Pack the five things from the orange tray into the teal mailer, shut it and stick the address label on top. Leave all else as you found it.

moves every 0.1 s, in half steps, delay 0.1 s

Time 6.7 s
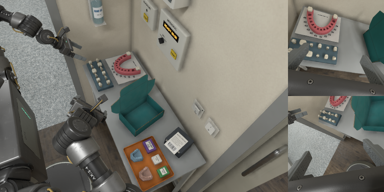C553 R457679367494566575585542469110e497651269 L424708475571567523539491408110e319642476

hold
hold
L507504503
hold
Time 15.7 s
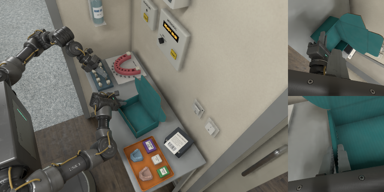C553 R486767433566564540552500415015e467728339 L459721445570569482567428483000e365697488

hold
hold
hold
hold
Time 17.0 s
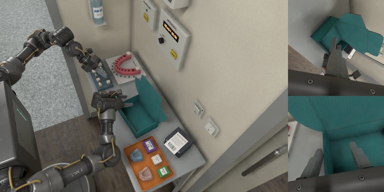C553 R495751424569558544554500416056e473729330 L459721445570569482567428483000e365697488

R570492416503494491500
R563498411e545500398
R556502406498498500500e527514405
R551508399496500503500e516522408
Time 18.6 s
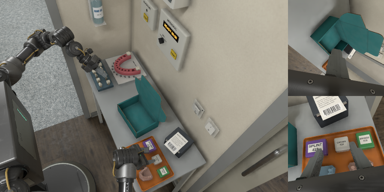C553 R523757342562571533547499412056e495710261 L459721445570569482567428483000e365697488

R499506466e498478474
Re500490490
R500500500
hold
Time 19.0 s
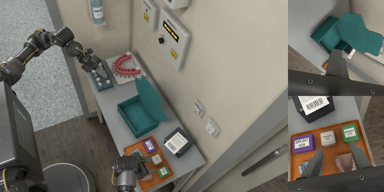C553 R523758334560574530544500410056e495704254 L459721445570569482567428483000e365697488

hold
R516512498e496500490
R536524494e492506477
R553536492
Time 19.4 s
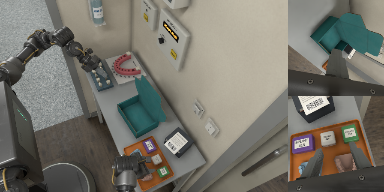C553 R524759334560574530544500410056e495703253 L459721445570569482567428483000e365697488

R561542490
R565544490
R562542492
R546540497
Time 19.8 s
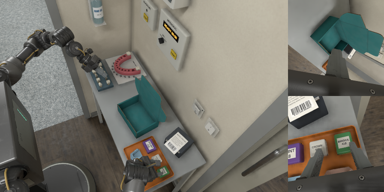C553 R536767332560575529544500410056e492708249 L459721445570569482567428483000e365697488

R529538502
R512536502
R502530502
R498518500
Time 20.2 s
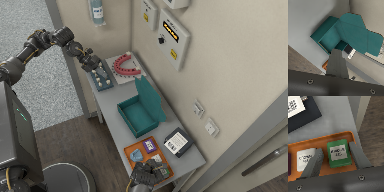C553 R542775332560574529544500410056e491712249 L459721445570569482567428483000e365697488

hold
hold
R500500500500500500484
hold
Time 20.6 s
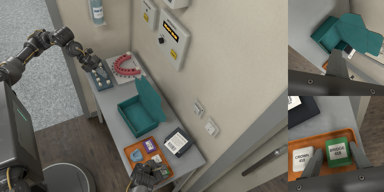C553 R542777332560574529544500410056e491713249 L459721445570569482567428483000e365697488

hold
hold
hold
hold
R500476500500500500494
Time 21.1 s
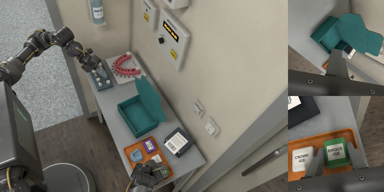C553 R542777332560574529544500410045e491713249 L459721445570569482567428483000e365697488

R499450504
R496422515
R491412530
R486414553
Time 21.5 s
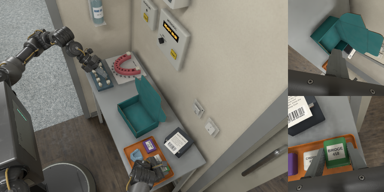C553 R542767334560574530544500410045e492709249 L459721445570569482567428483000e365697488

R483430572
R478456591500498500500
R475480599500496500500
R472498604500494500500e512492599
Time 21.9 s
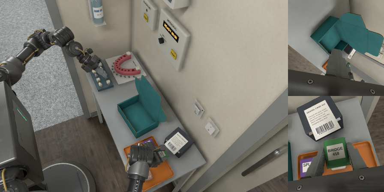C553 R538755349560574530545500411045e497703263 L459721445570569482567428483000e365697488

R472502606
R470502606500496500500
R468504606500496500500
R472504604500494500500
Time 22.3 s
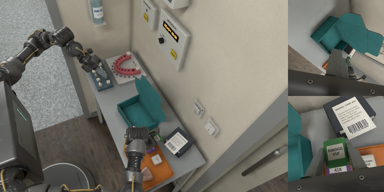C553 R532755370559574532548500412045e499702284 L459721445570569482567428483000e365697488

R472504606500494500500
R472504604
R470504604500496500500
R472504602500494500500
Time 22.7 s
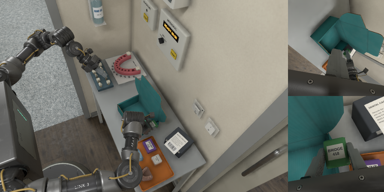C553 R527756388558575533551500414045e496702304 L459721445570569482567428483000e365697488

R473504597
R478502578502496498500
R483502557
R493500530
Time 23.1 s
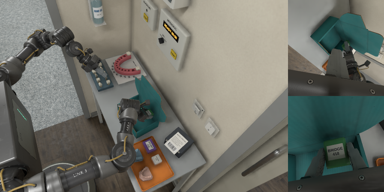C553 R522757409557574535553499415045e489701321 L459721445570569482567428483000e365697488

R497500509
hold
hold
hold
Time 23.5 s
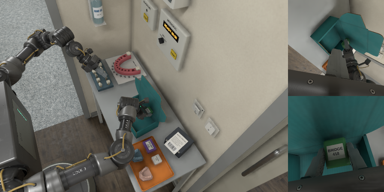C553 R521757411557574536554500416045e488701324 L459721445570569482567428483000e365697488

R500522500
R500546500500500502500
R500568498
R500570498
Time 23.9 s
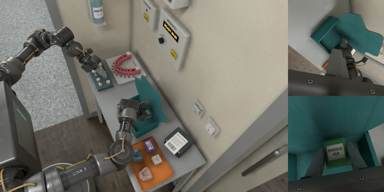C553 R521763411556575536553500416045e487704324 L459721445570569482567428483000e365697488

R500562498
R498546500
R498534500
R500528500500500500510
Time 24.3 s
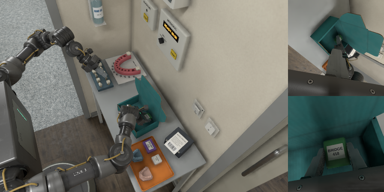C553 R521775411556575536554500416045e486710323 L459721445570569482567428483000e365697488

R500518498500500500508
hold
hold
R500498500
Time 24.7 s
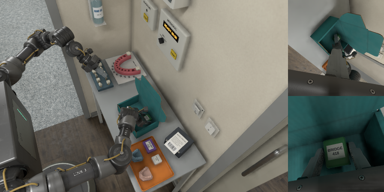C553 R521778411556575536554500416053e485712323 L459721445570569482567428483000e365697488

hold
hold
R498474498
R495446497
R495418497
